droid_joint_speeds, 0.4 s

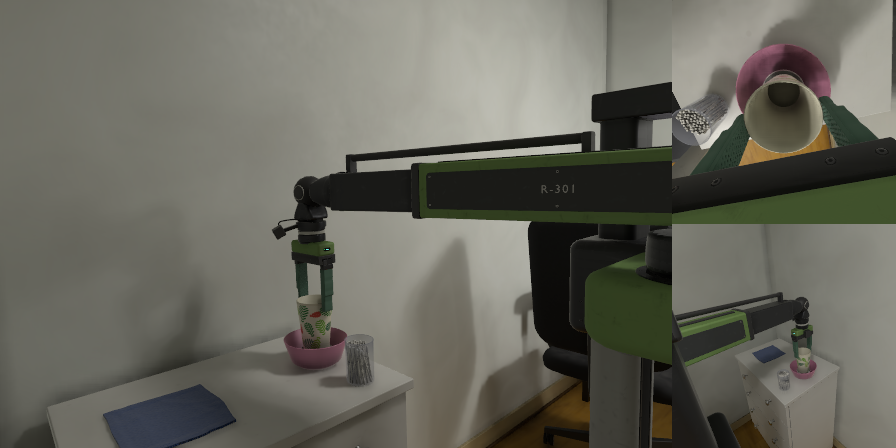R joints 82 187 0 -90 -82, 146 -700 145, 0 0 -100, 0 -100 0, 83. Torso joints 681. Camera 722 121 426, -62 -78 -10, -78 62 -4

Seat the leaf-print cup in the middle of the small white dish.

[0.00, -0.002, 0.00, 0.00, 0.00, 0.30, -0.017]
